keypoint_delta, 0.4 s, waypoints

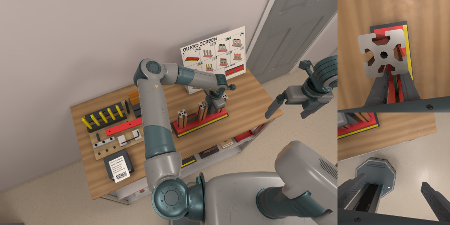R 436 706 353, 0 100 0, 100 0 -1, 128. L 209 1007 539, 1 100 1, 40 0 -92, 24. Base. Camera 1084, -3 89 46, 100 3 0

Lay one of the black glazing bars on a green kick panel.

R500500500 L490375497 B500500500
